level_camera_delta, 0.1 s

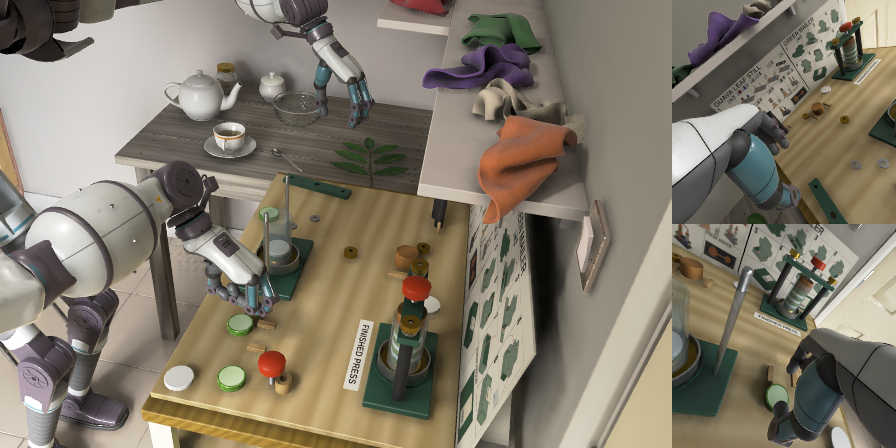R -130 780 813, 1 100 -1, 87 -2 -50, 31, tips 24 22 135, 24 94 137, 8 54 93. L 42 609 1278, 2 100 -1, -85 2 53, 63, tips 21 -16 153, 34 -100 155, 9 -99 155. Base. Camera 841, 3 58 81, 100 -6 0

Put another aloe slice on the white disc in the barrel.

R496515493499504500501t500500500i500500500m500500500 L500500500500500500501t500500500i500500500m500500500 B500500500
